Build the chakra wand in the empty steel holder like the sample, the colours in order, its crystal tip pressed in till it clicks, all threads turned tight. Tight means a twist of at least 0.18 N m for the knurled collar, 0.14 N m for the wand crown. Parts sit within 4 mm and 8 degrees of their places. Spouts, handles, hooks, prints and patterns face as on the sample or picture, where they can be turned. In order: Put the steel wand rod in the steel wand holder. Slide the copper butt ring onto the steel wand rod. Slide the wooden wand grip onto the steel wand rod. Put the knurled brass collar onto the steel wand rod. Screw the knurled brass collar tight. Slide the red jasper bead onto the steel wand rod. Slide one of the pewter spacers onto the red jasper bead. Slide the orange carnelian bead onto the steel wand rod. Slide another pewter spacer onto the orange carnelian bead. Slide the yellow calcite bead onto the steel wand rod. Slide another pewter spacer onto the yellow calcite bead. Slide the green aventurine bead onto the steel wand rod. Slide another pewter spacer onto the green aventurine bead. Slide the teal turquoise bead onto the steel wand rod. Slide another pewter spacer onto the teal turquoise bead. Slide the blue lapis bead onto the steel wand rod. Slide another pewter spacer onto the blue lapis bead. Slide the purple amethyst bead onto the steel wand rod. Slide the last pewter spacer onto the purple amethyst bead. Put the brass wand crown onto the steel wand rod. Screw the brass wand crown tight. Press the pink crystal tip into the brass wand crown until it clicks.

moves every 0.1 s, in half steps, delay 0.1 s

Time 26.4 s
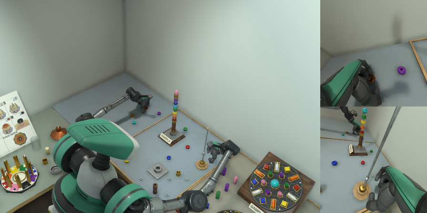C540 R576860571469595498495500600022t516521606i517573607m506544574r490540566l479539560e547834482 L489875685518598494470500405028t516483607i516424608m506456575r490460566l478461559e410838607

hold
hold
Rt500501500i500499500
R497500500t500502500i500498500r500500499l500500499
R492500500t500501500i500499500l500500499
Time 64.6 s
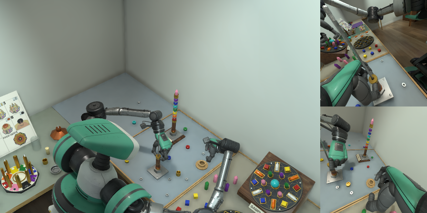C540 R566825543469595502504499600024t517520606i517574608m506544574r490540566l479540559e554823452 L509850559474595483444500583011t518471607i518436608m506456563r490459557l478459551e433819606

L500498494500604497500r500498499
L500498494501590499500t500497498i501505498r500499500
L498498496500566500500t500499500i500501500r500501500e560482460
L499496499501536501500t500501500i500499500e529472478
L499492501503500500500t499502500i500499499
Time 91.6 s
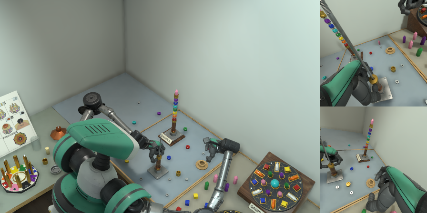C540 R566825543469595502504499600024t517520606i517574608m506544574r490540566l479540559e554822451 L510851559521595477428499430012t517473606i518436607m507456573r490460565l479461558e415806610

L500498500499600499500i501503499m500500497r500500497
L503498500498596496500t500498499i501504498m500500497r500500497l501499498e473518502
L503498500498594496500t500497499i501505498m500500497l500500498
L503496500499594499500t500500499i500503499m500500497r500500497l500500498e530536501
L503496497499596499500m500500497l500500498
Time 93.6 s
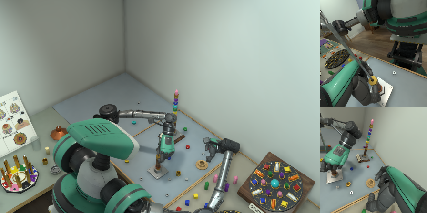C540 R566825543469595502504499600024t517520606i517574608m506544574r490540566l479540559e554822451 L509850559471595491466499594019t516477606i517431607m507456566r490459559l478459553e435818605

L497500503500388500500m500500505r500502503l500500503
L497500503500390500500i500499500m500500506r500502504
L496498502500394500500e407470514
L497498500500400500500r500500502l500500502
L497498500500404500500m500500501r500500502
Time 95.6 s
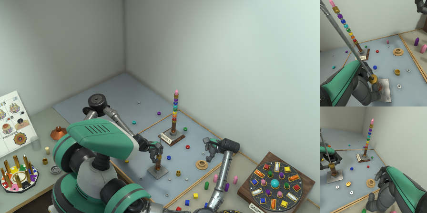C540 R566825543469595502504499600024t517520606i517574608m506544574r490540566l479540559e554823451 L510851559528595486455500411010t518472606i518437607m507457571r490460563l479461557e426804607

L500500500499576501500t499498499i500504499m500500497l500500498
L500500500499592499500m500500497r500500497l500500498e414524515
L500502500500596497500t500497498i501505498m500500497l500500498
L500500500499596499500t499496498i501507497m500500497r500499497l500499498
L503500500499594499500m500500497l500499498
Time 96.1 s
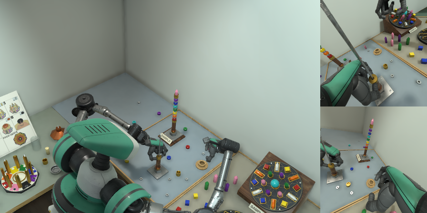C540 R566825543469595502504499600024t517520606i517574608m506544574r490540566l479540559e554822451 L509851559511595472407500463010t518471606i518436608m507456566r490460559l479460554e409810611

L503500500497594497500t499495498i501508497m500499498r500499498l500499498
L501500499497594497500m500499498r500499498e531524499
L501498499500596497500t500495498l500499499
L503498497500602497500m500499499r499499499l500499499
L501500496499608499500t500497498i501506498r499499499
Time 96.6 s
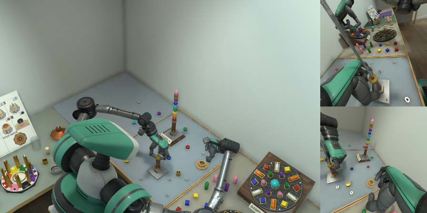C540 R566825543469595502504499600024t517520606i517574608m506544574r490540566l479540559e554822451 L509851559485595473411499546011t517471607i518436608m507455563r490459557l478459551e419817610

L500500494499610499500e608514470
L500498494500610497500r500499500
L500498494500606497500t499496498i501507497
L500500494501600499500t500495498i502508497r500499500e598492446
L498500496501582499500i502509496
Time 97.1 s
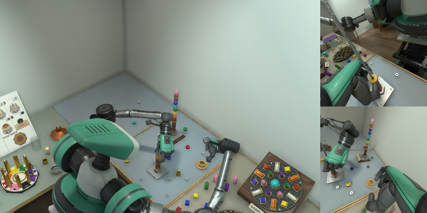C540 R566825543469595502504499600024t517520606i517574608m506544574r490540566l479540559e554822451 L509851559470595495487501599011t518471606i518436608m507455563r490457556l478458551e446819599

L500500497501558499500
L499500499503532500500
Li501508496
Lt499496498i501507497
L499498501500500500500t499499499i501504498
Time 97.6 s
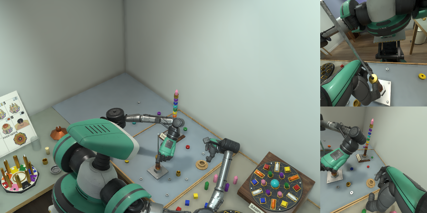C540 R566825543469595502504499600024t517520606i517574608m506544574r490540566l479540559e554822451 L509851559470595507523500597011t518471606i518436608m507455563r490457556l478458551e452818594

Lm500501502r500500501l501501501
L500500500i500504498
Lt500499500i500502499m500500501
Lt500499500i500501500m500499499r500500499l500499499
Lt500501500i500499500m500499498
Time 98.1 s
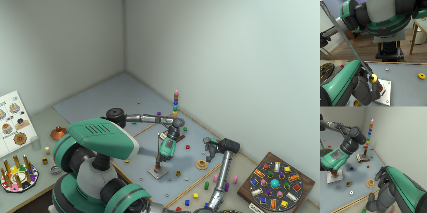C540 R566825543469595502504499600024t517520606i517574608m506544574r490540566l479540559e554822451 L509851559470595507523500597012t518472607i518435608m507455564r490457557l478459552e453818594

Lt500502500i500499500
Lt500503501i500498500
Lt500505501i500496499
Lt499506499i499494499m500501505r500500503l500500503
Lt499504499m500501506r500501504l501502505
Lt499501499m500500506r500502507l501503505
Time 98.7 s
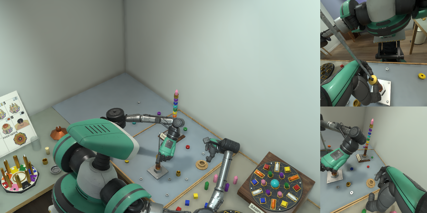C540 R566825543469595502504499600024t517520606i517574608m506544574r490540566l479540559e554822451 L509851559470595507523500597021t517478607i517430608m507455565r490457557l478458552e453818594

Lm499500506r500501504l501502505
L499496499t500499500m499501505r500499503l500500503
L500490500m500501504r500500502l500500502
L500490500500490500500m500501503r500500502l500500502
L500496500500474503500e481496515
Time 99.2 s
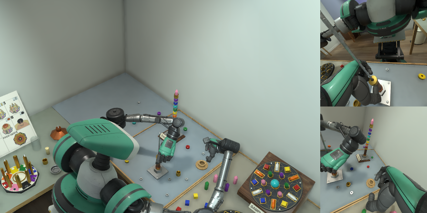C540 R566825543469595502504499600024t517520606i517574608m506544574r490540566l479540559e554822451 L509850559470595507522500597021t517478606i517428608m506456573r490459564l478460558e452817595

L499500501500448506500m500500501r500501501
L499500504500424506500r500501501
L500498506499404507500e414506551
L500498506497394509500r500500501
L499498504496390507500
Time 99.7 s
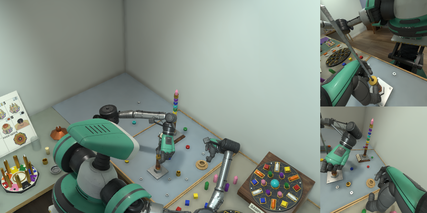C540 R566825543469595502504499600024t517520606i517574608m506544574r490540566l479540559e554822451 L509850559467594487462499592021t517478606i517428608m506457574r490460565l478461559e435818605

L497500503495388506500e384490536
L497500503493390504500
L496500502494392503500
L496500499493398502500
L497498500493406502500e438464502
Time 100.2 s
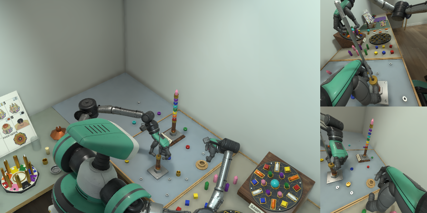C540 R566825543469595502504499600024t517520606i517574608m506544574r490540566l479540559e554822451 L509850559488592462404499529021t517478606i517428608m506457574r490459566l478461559e413815611

L497500500493412502500
L497502497494414500500e490502499
L497502497496412499500e514538502
L500500500494408497500e542544502
L501500501496406496500
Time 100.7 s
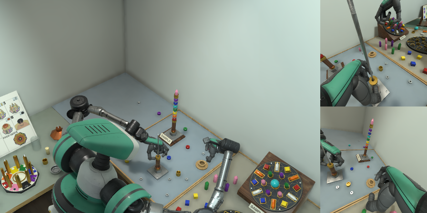C540 R566825543469595502504499600024t517520606i517574608m506544574r490540566l479540559e554822451 L510850559526589462417500444021t517478606i517428608m506456574r490459566l478461559e407815611

L503498500496416496500
L501500499497436497500
L500500500500462500500
L500500500501482501500
L500500500
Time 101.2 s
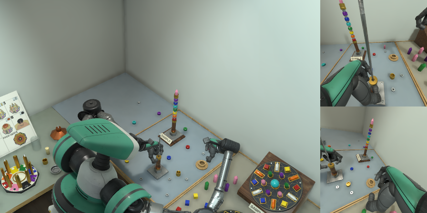C540 R566825543469595502504499600024t517520606i517574608m506544574r490540566l479540559e554822451 L511849559546586479459500409021t517478606i517428608m506456574r490459566l478461559e422817609

hold
hold
L500506500t500495500i500505500
L500508500
L500508500
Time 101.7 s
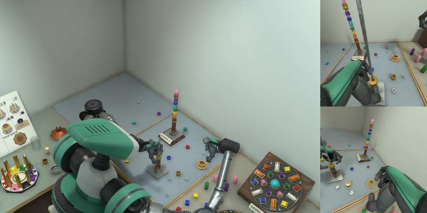C540 R566825543469595502504499600024t517520606i517574608m506544574r490540566l479540559e554822451 L511850559546586480460500408017t517476606i517430608m506457574r490459566l478461559e423817609

Lt500502500i501505500
Lt500504500i501505500
L500498500500502500500i501505500
L500498500500510500500t500499499i500501499
L497498500500520500500t501490498i501507497m500500498r500500498l500500499e469494507
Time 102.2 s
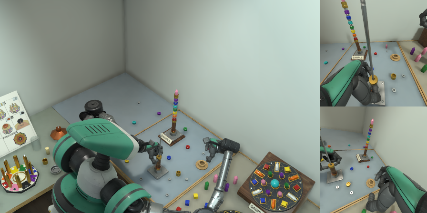C540 R566825543469595502504499600024t517520606i517574608m506544574r490540566l479540559e554822451 L511851559546586479459500409015t517477606i518437608m506457574r490459566l478461559e421817609

L497500500500536500500t501484495i502511494m500500497r500500497l501500497
L500500500500550500500t501489497i502509496m500500497
L500498500499558499500t500493497i501507497m500500497r500500497
L500498500499564499500t500492497i501508496m500500497r500500497l501500498e435500502
L500498500499566499500t500490496i501511495m500500497l500500498
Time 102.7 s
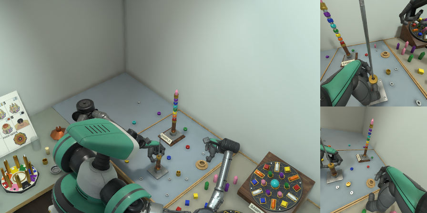C540 R566825543469595502504499600024t517520606i517574608m506544574r490540566l479540559e554822451 L510851559534587463427499431010t517472606i518437607m506456570r490460562l479460556e406818611

L500498500499566499500t500489495i502513493m500500497r500500497l500500498
L500498500499566499500t501488494i503515492m500500497l500500498
L501498501500566497500t501486493i503516491m500500497r500499497l500499498
L503496500500566497500m500500497l500499498
L501496499500568497500m500500497r500499498l500499498
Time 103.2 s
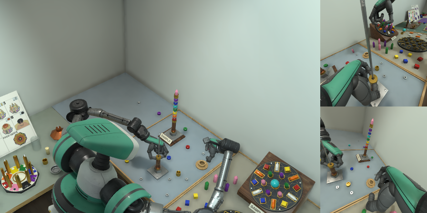C540 R566825543469595502504499600024t517520606i517574608m506544574r490540566l479540559e554822451 L509851558507587451401499484009t518471606i518437607m506456566r490459558l479460553e404819611

L500496497500568497500m500499498r499499498
L500496497500568497500e555514497
L500496497500568497500
L501496496500564500500
L500496497500548500500r500499499l500499499
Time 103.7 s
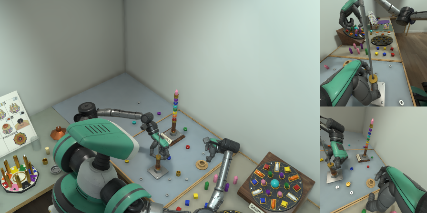C540 R566825543469595502504499600024t517520606i517574608m506544574r490540566l479540559e554822451 L509851558481587454407500537010t519471606i518437607m506456563r490458556l478459552e415823610

L500496497499532499500
L499496499500524497500
L500496497501524499500
R499498499 L499498499500496500500
hold
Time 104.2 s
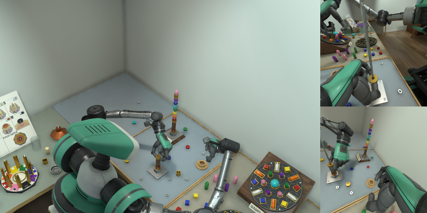C540 R566825543469595502504499600024t517520606i517574608m506544574r490540566l479540559e554822451 L509851558468587462424500565010t519471607i518437607m506455563r490457556l478458551e425825608

L497498500
hold
hold
L500498500500512500500
L499498499500524500500t499487493r500499500
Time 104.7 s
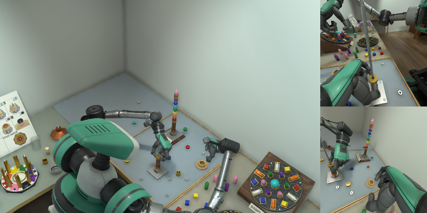C540 R566825543469595502504499600024t517520606i517574608m506544574r490540566l479540559e554822451 L508851558470586460420500560009t519471606i518437607m506455563r490457556l478458551e425825608

L500498497500530500500
L500498497500530500500
L500498497501530499500
L499498499500528497500
L499498499500522500500e525492491
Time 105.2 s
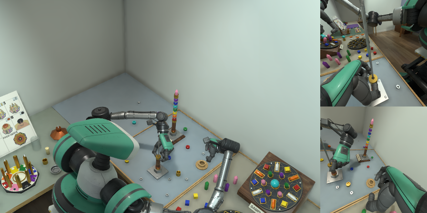C540 R566825543469595502504499600024t517520606i517574608m506544574r490540566l479540559e554822451 L508851558461587469438500578010t519471606i518437607m506455563r490457556l478458551e434826605

L499498499500514500500
L499498499500512500500
L499498499500510500500
L499498499500510500500
L499498499501510499500t497487492
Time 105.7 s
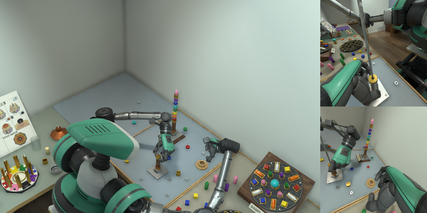C540 R566825543469595502504499600024t517520606i517574608m506544574r490540566l479540559e554822451 L508851559457586473447500585010t519471607i518437607m506455563r490457556l478458551e438825603

hold
L499498499500504500500
L499498499500500500500
hold
hold
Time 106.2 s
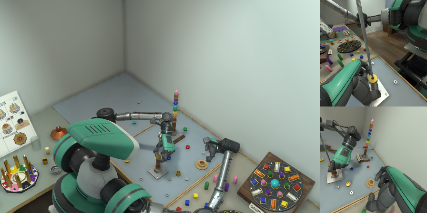C540 R566825543469595502504499600024t517520606i517574608m506544574r490540566l479540559e554822451 L508851559457586475450500586010t519471607i518437607m506455563r490457556l478458551e438825603

hold
hold
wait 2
Lt496487492
hold
L499498499500512500500
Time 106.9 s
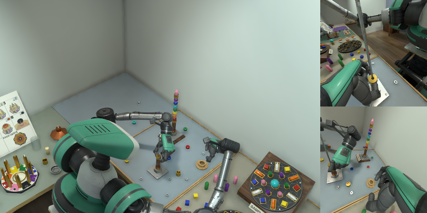C540 R566825543469595502504499600024t517520606i517574608m506544574r490540566l479540559e554822451 L508851559457587475450500586009t519471606i518437607m506455563r490457556l478458551e438825603

L499498499500524500500
L500498497500530500500
L500498497501530499500
L500500500500524497500
L501500499499518499500
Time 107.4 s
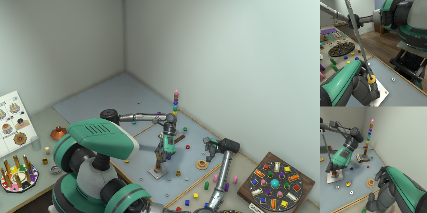C540 R566825543469595502504499600024t517520606i517574608m506544574r490540566l479540559e554822451 L508851559453587484468500595009t517470606i518438607m506455563r490457556l478458551e445824599

L501500499500510500500
hold
hold
L500498500500502500500
hold
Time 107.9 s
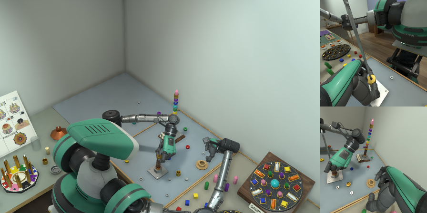C540 R566825543469595502504499600024t517520606i517574608m506544574r490540566l479540559e554822451 L508851559452587487474500596009t517470606i518437607m506455563r490457556l478458551e447824598

hold
Lt498490495i502512494
Lt499497498i501505498
Lt500501500i500499500
Lt500502500
Lt499503500i500499499
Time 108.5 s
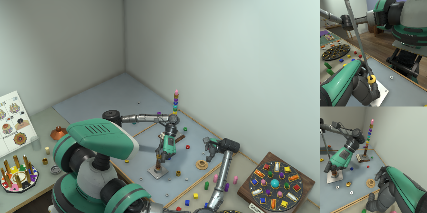C540 R566825543469595502504499600024t517520606i517574608m506544574r490540566l479540559e554822451 L508851559452587487474500597011t518472607i518435607m506455563r490457556l478458551e447824598

L500500500t499503500i500499499
Lt498505500i499494500m500500502r500501501l500501501
Lt499506501i499493501m500501505r500501502
Lt499503500i499495501m500502507r500502506l501502505
Lt500501499m500501507r500501504l501501504
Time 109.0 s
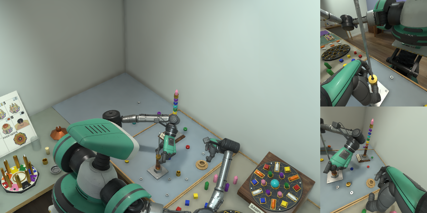C540 R566825543469595502504499600024t517520606i517574608m506544574r490540566l479540559e554822451 L508851559452587487474500597021t516479607i517429608m506457568r490458558l478459552e447824598

Lt500499499m500500506r500502507l501501506
L500494500r500501505
L500490500l500501504
Lm500500501r500500502l500500502
Ll500500501
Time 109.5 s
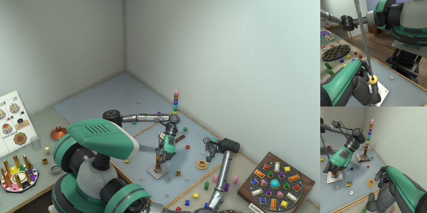C540 R566825543469595502504499600024t517520606i517574608m506544574r490540566l479540559e554822451 L508850559452587487474500597020t517478606i517429608m506457574r490460565l478461559e447824598

hold
hold
L500498500500488500500
L499498501500476500500
L497500503500458500500e450500530
L499500501501442501500
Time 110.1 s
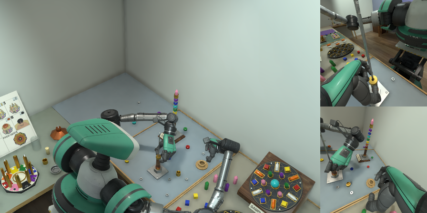C540 R566825543469595502504499600024t517520606i517574608m506544574r490540566l479540559e554822451 L508850559455587479459500591020t517478606i517429608m506457574r490460566l478461559e442824601

L499498501500434503500
L499498501499436501500
L499500501499450499500
L499500501499466499500
L499498501500482500500
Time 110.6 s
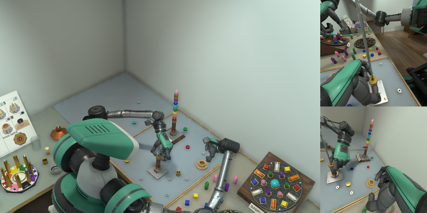C540 R566825543469595502504499600024t517520606i517574608m506544574r490540566l479540559e554822451 L509850558470587460421501561020t517478606i517429608m506457574r490460566l478461559e425825608

hold
hold
hold
L499504499t501495500i501505500
L499508499
L499508499i501505500
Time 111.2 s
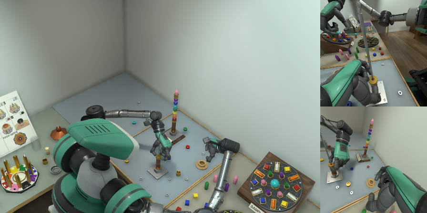C540 R566825543469595502504499600024t517520606i517574608m506544574r490540566l479540559e554822451 L509850558471587459419500559016t517475606i517431608m506457574r490460566l478461559e424826608

Lt500498500i500505500e499494501
Lt499503500i500505500
Lt500502500i500501500
Lt500495498i501505497m500500499r500500499l501500499
Lt501487495i502511494m500500497r500500497l501500497
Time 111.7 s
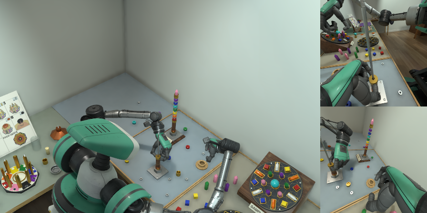C540 R566825543469595502504499600024t517520606i517574608m506544574r490540566l479540559e554822451 L509851558470587460419500559014t517475606i518436608m506457574r490460566l478461559e424825608

Lt501483493i503515491
L499498499500502500500m500500497r500500497
L499498499500514500500t502483493i503517491m500500497r500500497l500500498
L501498499500528500500m500500497l501500498
L503498497499534499500m500500497r500500497l501499498
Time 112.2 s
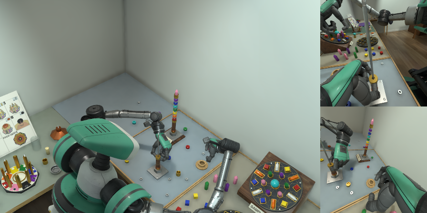C540 R566825543469595502504499600024t517520606i517574608m506544574r490540566l479540559e554822451 L508852559468586461423500564009t518471606i523437608m506457569r490460562l479461556e427825607

L500496497500536497500m500500497r500500497l500499498
L498498496500536500500
L500498497500536500500t503483493i493515492m500500497r500499497l500500498
L501498499500536500500
L503500497500536497500t504484492i495517490m500499498l500499498e543490480
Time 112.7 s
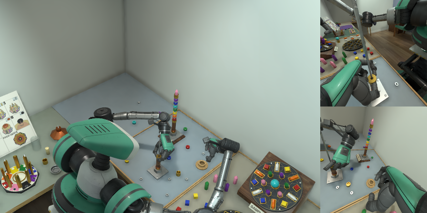C540 R566825543469595502504499600024t517520606i517574608m506544574r490540566l479540559e554822451 L508851558457586473447500585007t517469607i524438608m506456565r490460558l479460553e438825603

L501504499501536499500
L501506501501536501500t504484490i502517490m500499499r499499499
L501506501501536501500
L501506501503532500500
L500504503503520500500i503516492r500498499
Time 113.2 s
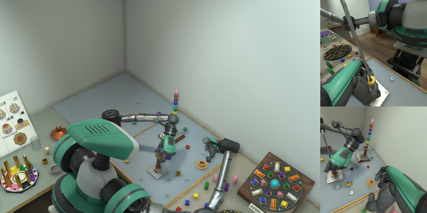C540 R566825542469595502504499600024t517520606i517574608m506544574r490540566l479540559e554822451 L508851558452587487477501597008t521470607i518438607m506455563r490458556l478459551e449824597

hold
L499504504501502501500
L499502501
L500498500500500500500t499483491i500517492
hold
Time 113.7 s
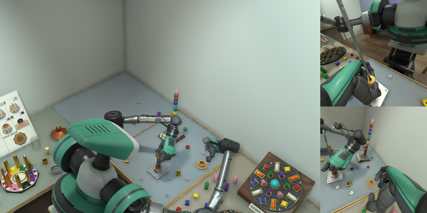C540 R566825543469595502504499600024t517520606i517574608m506544574r490540566l479540559e554822451 L508851559451587491483501599006t521469606i521440607m506455563r490457556l478459551e449824596

hold
hold
L500500500500500500500
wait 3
Lt500484491i500515490
Lt500492496i500508496
Lt500501500i500501500
Li500499500
Lt500502500i500499500
Lt500502500i500498499
Lt500503499i500497499
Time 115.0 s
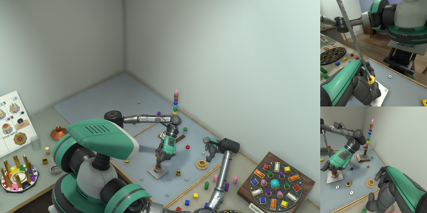C540 R566825543469595502504499600024t517520606i517574608m506544574r490540566l479540559e554822451 L508851559451587490483502599009t521471607i521439609m506455563r490457556l478459551e449824597

Lt498508500i499489499m500502504r500501502l501502502
Lt496510499i497488499m500501508r500502506l500502505
Lt496506500i497492500m500499508r500502504l501502505
Lt498500499i497498500m500500507r500501506l500501503
L500496500m500500503r500501505l500500502
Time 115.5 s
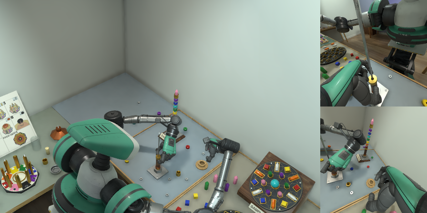C540 R566825543469595502504499600024t517520606i517574608m506544574r490540566l479540559e554822451 L508851559451587490483502599023t517480607i518427608m506456570r490459560l479461556e449824597

L501494499503500500500m500501503l500500502
L501494499m500500502
Lr500500502l501500502
L500498500r500500501
Ll500500502
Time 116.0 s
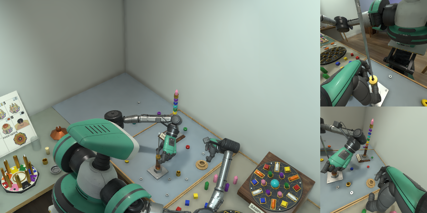C540 R566825543469595502504499600024t517520606i517574608m506544574r490540566l479540559e554822451 L508850559451587491483500599020t517478606i517428608m506456574r490460566l479461559e450823596

Ll500500501
hold
L500500500500492500500
L499500501500480500500
L497500503499460501500
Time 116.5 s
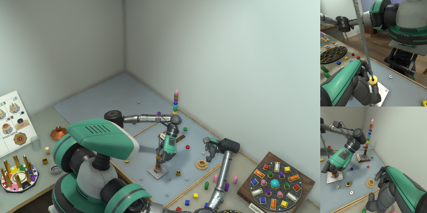C540 R566825543469595502504499600024t517520606i517574608m506544574r490540566l479540559e554822451 L508850559452587488477500597020t517478606i517428608m506456574r490460566l479461560e448824598

L497498503499442501500
L499498504501430501500e418506543
L499498504501424501500
L499498501499434501500
L497500500497454500500
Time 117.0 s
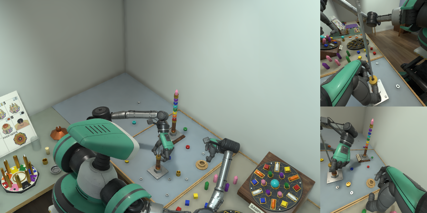C540 R566825543469595502504499600024t517520606i517574608m506544574r490540566l479540559e554823451 L508850559465586464427500569020t517478606i517428608m506456575r490460566l479461560e429826607

L499500499499474499500
L500500500500488500500
hold
hold
hold
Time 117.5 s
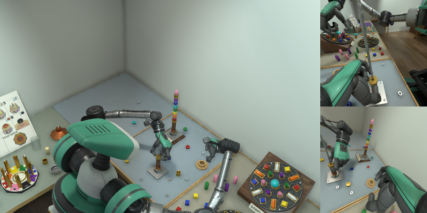C540 R566825543469595502504499600024t517520606i517574608m506544574r490540566l479540559e554823451 L509850558470586459419500559020t517478606i517428608m506456575r490460566l479461560e424826608

hold
L499504499t500497500i500503500
L497508500t500495500i500505500e497496500
Li500505500
Li500505500
Li500505500
Lt501499500i501505500
